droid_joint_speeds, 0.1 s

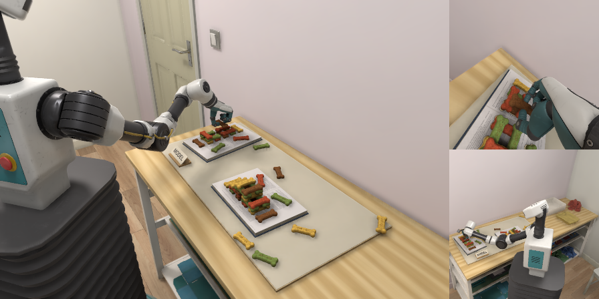R joints 52 0 52 -23 -72 39, 686 -289 70, 0 0 -100, 79 -61 -1, 7, tips 18 31 106, 18 62 108, 7 44 65, -10 41 58, -22 41 52. Torso joints 320. Base. Camera -569 -729 734, 81 28 -51, 30 -95 -5

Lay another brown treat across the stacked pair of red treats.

[-0.10, -0.02, -0.06, -0.13, 0.17, 0.18, 1.00, 0.000, 0.000, 0.000, 0.000, 0.000, 0.000, 0.000, 0.000, 0.000, 0.000, 0.000, 0.000, 0.000, 0.000, 0.000, 0.000, 0.000, 0.000, 0.00]
